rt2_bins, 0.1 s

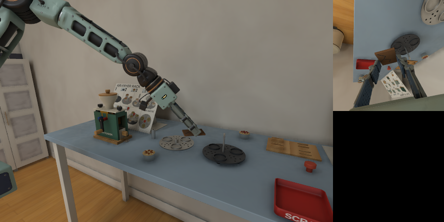R 463 -505 171, 34 -55 -76, 85 53 0, 49. Base. Camera -81 -690 373, 86 45 -25, 46 -89 -2

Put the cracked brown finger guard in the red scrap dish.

0 128 128 128 128 128 128 180 130 126 128
